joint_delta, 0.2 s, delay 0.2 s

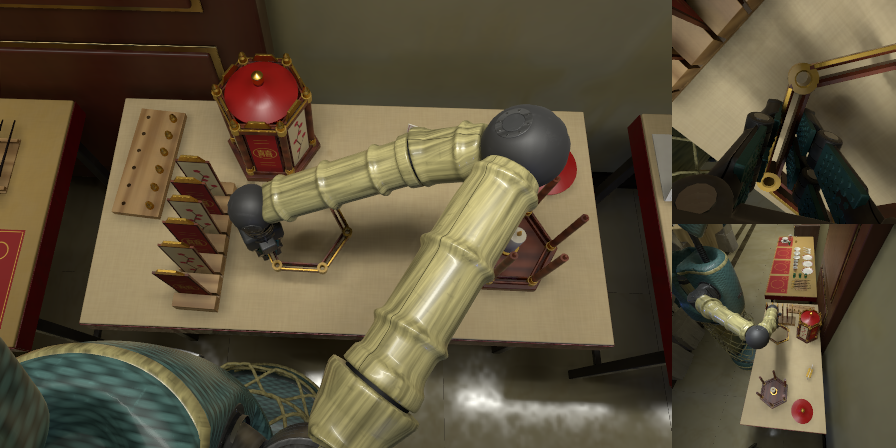R joints 99 27 54 130 74 60 67, 478 -23 124, 1 1 -100, 61 -79 0, 16. Torso joints 779. Base. Camera 156 -255 1252, 33 8 -94, 19 -98 -1

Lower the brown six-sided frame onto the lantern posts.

R605581536551624537414484 T502 B500500500
